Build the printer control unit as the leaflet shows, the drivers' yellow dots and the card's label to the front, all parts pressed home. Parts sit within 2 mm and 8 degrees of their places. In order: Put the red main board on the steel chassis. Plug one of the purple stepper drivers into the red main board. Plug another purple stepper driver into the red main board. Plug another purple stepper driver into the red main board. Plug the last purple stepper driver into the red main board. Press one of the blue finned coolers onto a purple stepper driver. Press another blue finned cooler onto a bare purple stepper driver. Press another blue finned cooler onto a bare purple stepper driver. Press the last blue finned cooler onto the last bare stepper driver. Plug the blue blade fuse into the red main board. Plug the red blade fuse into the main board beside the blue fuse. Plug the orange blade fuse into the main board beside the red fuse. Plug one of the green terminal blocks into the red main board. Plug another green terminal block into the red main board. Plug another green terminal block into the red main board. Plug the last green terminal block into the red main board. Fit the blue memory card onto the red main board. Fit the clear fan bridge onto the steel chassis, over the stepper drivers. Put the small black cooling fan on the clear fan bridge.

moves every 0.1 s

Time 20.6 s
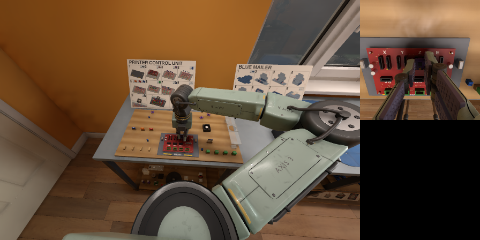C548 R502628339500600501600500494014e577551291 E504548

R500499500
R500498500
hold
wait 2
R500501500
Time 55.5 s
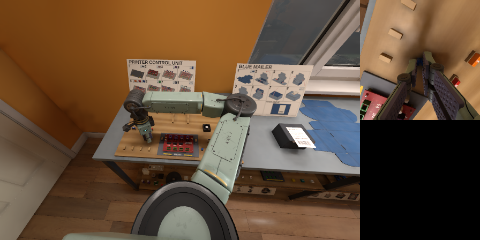C548 R458633339500600500458500591008e548572326 E504548

hold
R501498500
R502492500500498500500
R505487501500494500500
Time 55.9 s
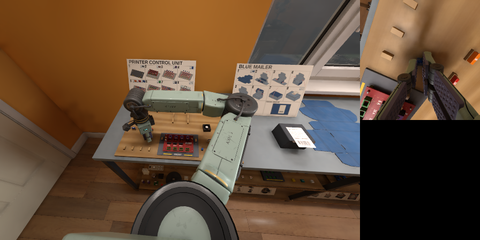C548 R459632339500600500457500590008e548571326 E504548

R514484502500484500500
R524484503500474500500
R530487503500469500500e523503483
R533490504500466500500
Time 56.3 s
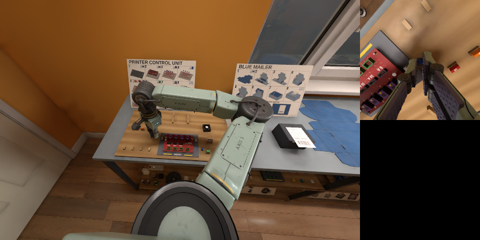C548 R470625340499600500424499565008e556570320 E504548

R532493504500465500500
R531495503500466499500
R529498503500468499500
R524501503500474499500
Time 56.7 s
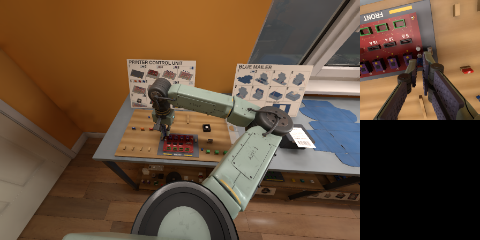C548 R483623341500600500402500521008e567573311 E504548

R517503502500481500500
R510504501500488500500
R505503501500495499500
hold
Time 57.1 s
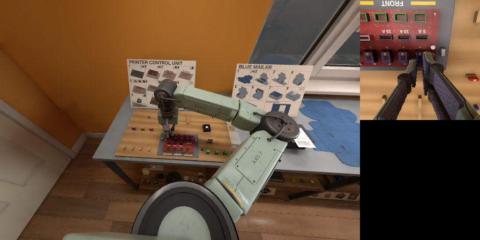C548 R487624342500600500400500506008e570574307 E504548

hold
hold
R500504500
R499508500500501500500
R499508500
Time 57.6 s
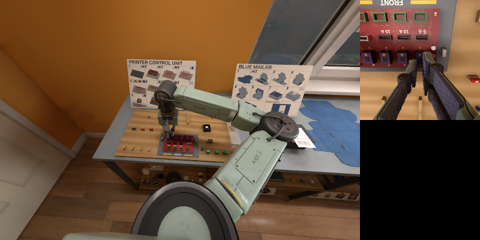C548 R487626342500600500400500506008e570575307 E504548

R500507500
R500507500
hold
hold
R500503500
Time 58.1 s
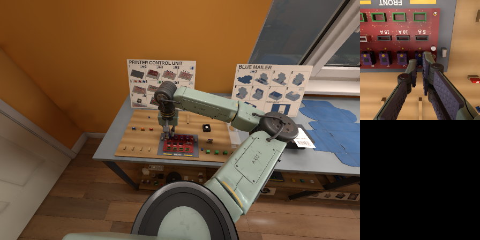C548 R487627342500600500400500507008e570575308 E504548

R500499500
hold
hold
R500499500
hold
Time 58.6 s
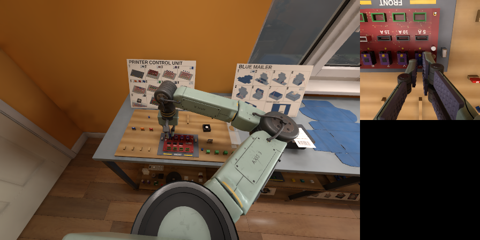C548 R487626342500600500400500507008e570575307 E504548

hold
R500500500
R500501500500500500510
R500501500500500500507
hold
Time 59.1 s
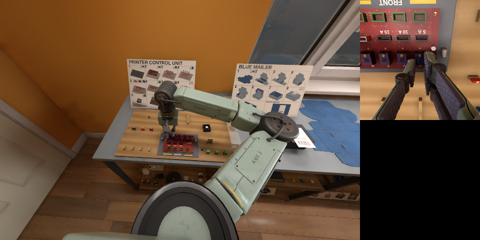C548 R487626342500600500400500507013e570575307 E504548

hold
R500499500
R499492500
R497484503500503500500
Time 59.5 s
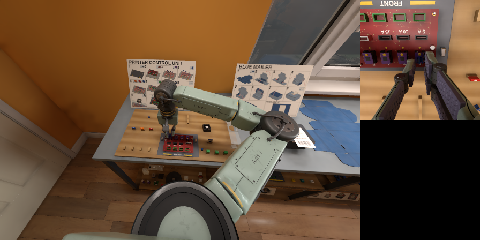C548 R487624342500600500400500507015e570574307 E504548

R488484515500511500500
R477489527500520500503
R470495534500526500500
R468500536500528500500
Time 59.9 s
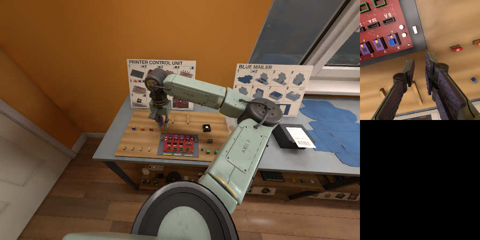C548 R478620352500600500406500533018e561569316 E504548

R468504537500530500500
R468507537501530500500e464502525
R467509537501529500500
R468511536501528500500
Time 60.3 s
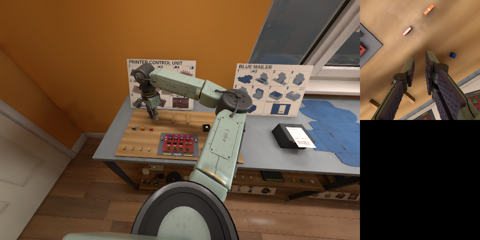C548 R464622368500600499430501571018e544569328 E504548

R473511532502525500500
R478512526502520500500
R484512518501514501500
R492510509501508501500
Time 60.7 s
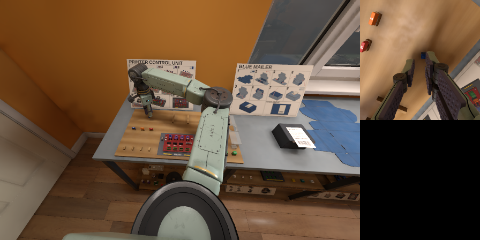C548 R454628380500600499456501590018e531570334 E504548

R497506504
hold
R500501500500500500500
hold
R500501500
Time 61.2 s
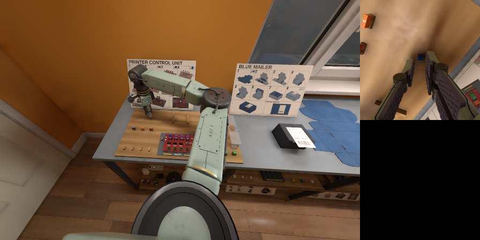C548 R453629381500600500457500590018e530571334 E504548

R500504500
R500509501
R500511501
R500510500
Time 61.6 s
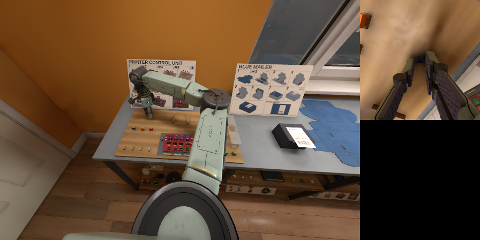C548 R453631381500600500457500590018e530573334 E504548

R500506500
R500502500
hold
R500500500500500500482
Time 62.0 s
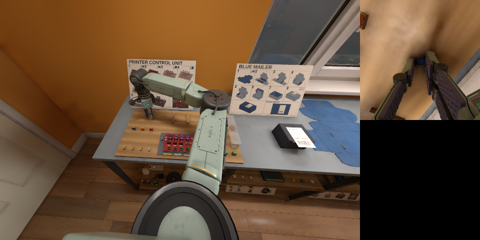C548 R453633381500600500457500590018e530574334 E504548

R500500500
hold
hold
hold
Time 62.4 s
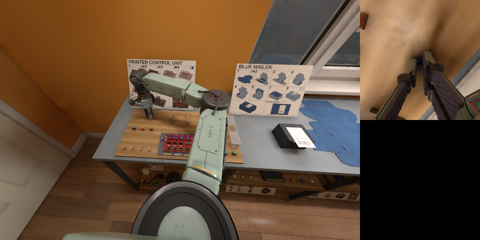C548 R453633381500600500457500590008e530574334 E504548

hold
R500498500
R502490498500501500500
R506482494500502500500
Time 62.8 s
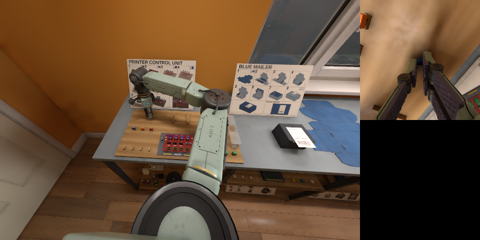C548 R454630380500600500458500591008e531573334 E504548

R518477484500506500500
R529477473500509500500
R535482467500511500500
R537487464499513500500
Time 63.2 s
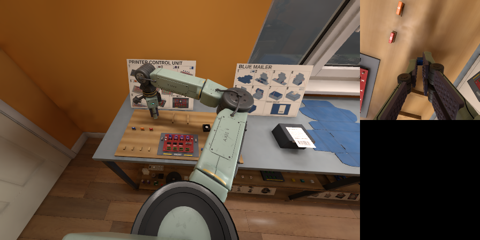C548 R466622368500600501471498596008e544567328 E504548

R538491463498513500500
R539494463498513500500
R540497462499513499500e540501467
R540500462499513499500
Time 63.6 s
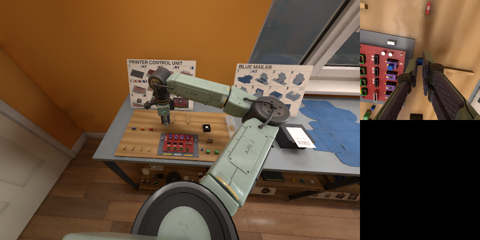C548 R483620352500600501491499600008e562566314 E504548

R537505465499513500500
R533509469499511500500
R522511478499507500500
R512512488499504500500
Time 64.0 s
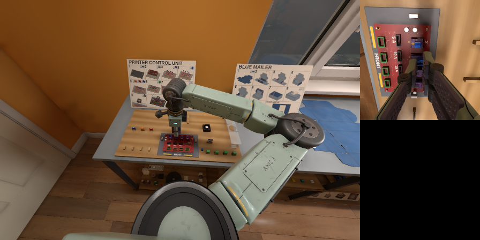C548 R495623341499600501505499600008e576568300 E504548

R505508495499502499500
hold
hold
hold
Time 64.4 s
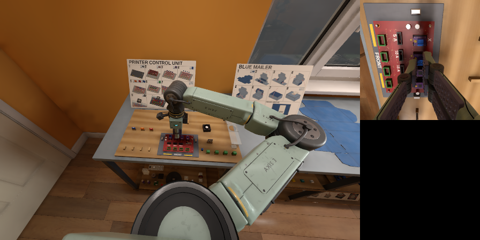C548 R496625340500600500506500600008e576569299 E504548

R500504500
R501508500
R500509500
R500507500
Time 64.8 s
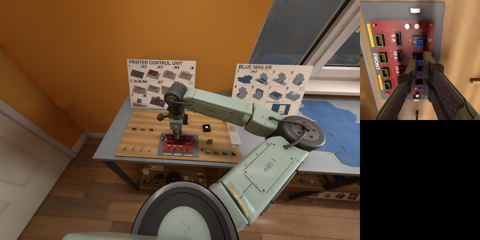C548 R496627340500600501506499600008e576570299 E504548

R500507500
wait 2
R500503500
R500499500
hold
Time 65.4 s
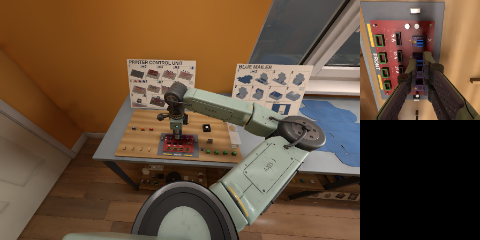C548 R496626340500600500506500600008e577570298 E504548

R500499500
R500499500
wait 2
R500500500
R500501500500500500510
